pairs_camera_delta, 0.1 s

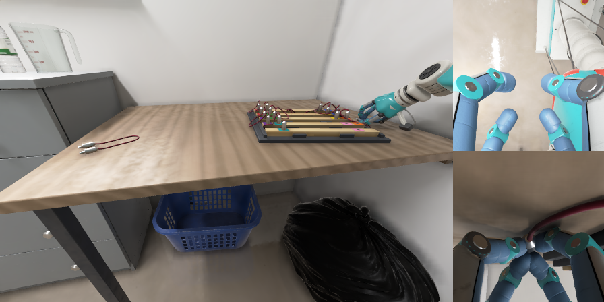R 524 -125 622, -15 29 94, -80 -60 6, 2, tips 0 -10 119, 14 0 121, 0 5 116, -4 0 115. L -310 -87 -60, 4 94 33, 51 -30 80, 34, tips 0 24 123, 24 0 123, 0 -24 123, -24 0 123. Base. Head -14 29. Camera 204, 0 -88 -48

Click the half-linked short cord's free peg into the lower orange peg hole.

R: position x=+0 y=-14 z=-9 rotation rx=+0.4 ry=-0.2 rz=-3.4 grip=-2 thumb thumb_x=+0 thumb_y=+27 thumb_z=-24 index index_x=-41 index_y=+0 index_z=-43 middle middle_x=+0 middle_y=-30 middle_z=-32 ring ring_x=+28 ring_y=+0 ring_z=-31 | L: position x=+0 y=+0 z=+0 grip=+1 thumb thumb_x=+0 thumb_y=+0 thumb_z=+0 index index_x=+0 index_y=+0 index_z=+0 middle middle_x=+0 middle_y=+0 middle_z=+0 ring ring_x=-1 ring_y=+0 ring_z=+1 | base forward=+0 left=+0 turn_left=+0.0
